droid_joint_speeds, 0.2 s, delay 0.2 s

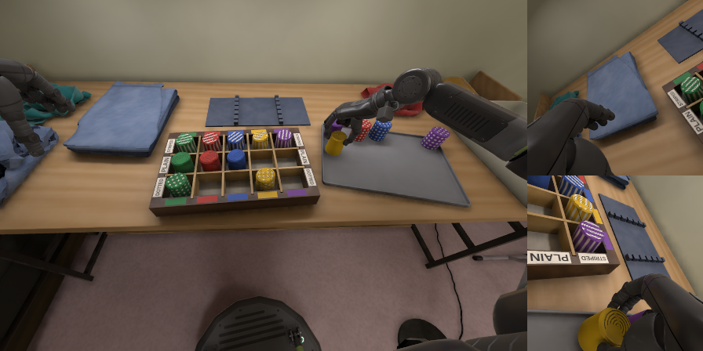R joints 93 68 -81 91 99 -57 -20, 559 -342 66, 0 0 -100, 77 64 0, 38, tips 15 21 124, 23 74 125, 6 74 125, -10 41 62, -21 40 56. L joints 100 61 -57 113 75 -96 46, 497 284 237, 0 0 -100, -100 0 0, 96, tips 15 12 123, 21 -106 124, 4 -106 125, -13 -107 122, -28 -104 102. Torso joints 182. Base. Head -11 43. Camera 155 -17 466, 59 -14 -79, -19 -98 3

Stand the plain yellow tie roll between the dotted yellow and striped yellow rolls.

[0.41, -0.14, -0.13, 0.25, -0.07, -0.17, 0.50, 0.66, 0.000, 0.000, 0.000, 0.000, -0.005, 0.000, 0.000, -0.005, 0.001, 0.000, 0.000, 0.000, 0.000, 0.000, 0.000, -0.01, 0.00, -0.01, 0.00, -0.01, 0.01, 0.00, 0.00, 0.000, 0.000, 0.000, 0.000, 0.000, 0.000, 0.000, 0.000, 0.000, 0.000, 0.000, 0.000, 0.000, 0.000, 0.000, 0.003, 0.000, 0.000, 0.00, 0.00, 0.00]
